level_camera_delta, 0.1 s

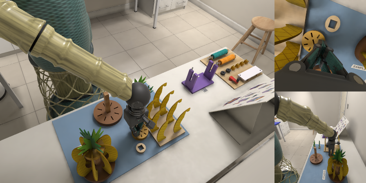R 25 718 395, 0 100 0, -85 0 -52, 0. Camera 760, 4 76 64, 100 -5 0

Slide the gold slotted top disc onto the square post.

R499501499
